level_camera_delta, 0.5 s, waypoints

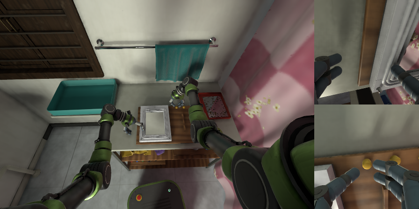R 148 828 586, 7 100 0, 100 -7 3, 21, tips 0 -20 145, 12 19 146, -12 18 146. L -141 840 381, 33 93 -17, 94 -33 7, 80, tips 0 49 145, 12 -48 146, -12 -48 147. Base. Head -11 54. Camera 1662, 0 81 58, 100 0 0

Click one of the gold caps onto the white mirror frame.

R499500499500500500501t500500500i500501500m500500500 L500508500500500500499t500499501i500500500m500500500 B500500500
